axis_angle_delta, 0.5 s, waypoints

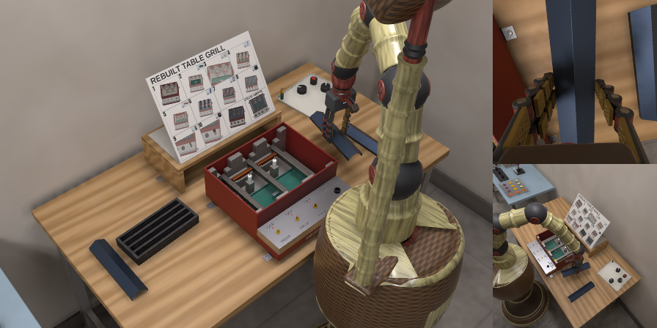R 426 -346 123, 0 0 -100, -35 -94 0, 55. Base. Camera -389 1013 1503, 48 -53 -70, -74 -67 0

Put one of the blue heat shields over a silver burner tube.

position: 2.3 11.1 6.8; rotation: 0.03 0.08 1.00 9.1; gripper: 4.5
base: 0.0 0.0 0.0
